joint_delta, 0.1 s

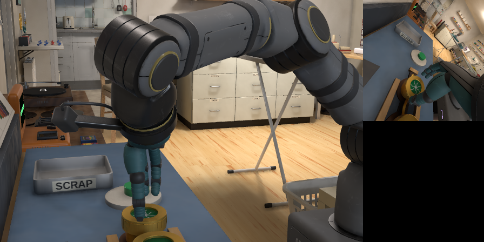R joints -4 43 37 63 -47 114 143, 488 77 81, 0 0 -100, -33 -94 0, 60, tips 13 5 105, 18 76 106, 3 78 105. Torso joints 396. Camera 585 606 306, -26 -94 -23, -96 26 1

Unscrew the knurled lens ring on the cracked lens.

R449550395417609530612491t500503500i500498500m500499500 T501
